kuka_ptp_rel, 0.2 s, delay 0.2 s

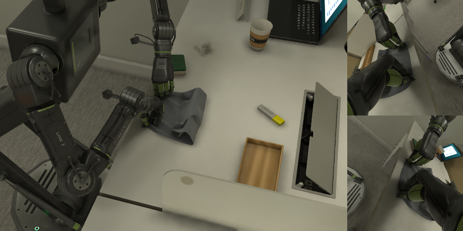R joints 32 25 -60 126 45 -75 -10, 298 36 766, 10 3 -99, 10 99 4, 0, tips 13 38 126, 22 49 125, 4 50 127, -12 47 122, -28 49 110. L joints 88 75 -121 134 75 -29 -23, 293 185 766, 9 -1 -100, -21 98 -3, 0, tips 13 -37 126, 21 -49 125, 4 -48 126, -12 -47 122, -28 -49 110. Torso joints 337. Base. Camera 665 -1166 2020, -16 70 -70, 96 27 5

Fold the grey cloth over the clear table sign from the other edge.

R: PTP_REL {A1 3.67, A2 -1.43, A3 1.98, A4 -2.17, A5 4.41, A6 -2.60, A7 0.26}
L: PTP_REL {A1 2.65, A2 -1.10, A3 2.64, A4 -2.07, A5 7.47, A6 -3.84, A7 -2.98}
